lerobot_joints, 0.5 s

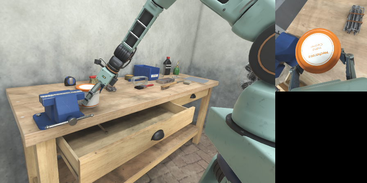R joints 60 49 13 94 46 20 -88, 520 -432 927, 55 -6 -84, -13 -99 -1, 101. Torso joints 431. Camera 299 264 1195, -1 -96 -29, -100 -1 9
{"j1.pos": 60.0, "j2.pos": 49.4, "j3.pos": 12.7, "j4.pos": 93.7, "j5.pos": 46.2, "j6.pos": 19.8, "j7.pos": -87.9, "grip.pos": 74, "t1.pos": 431.4}

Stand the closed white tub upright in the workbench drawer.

{"j1.pos": 60.7, "j2.pos": 47.5, "j3.pos": 13.4, "j4.pos": 95.7, "j5.pos": 47.0, "j6.pos": 18.7, "j7.pos": -87.7, "grip.pos": 67, "t1.pos": 432.0}
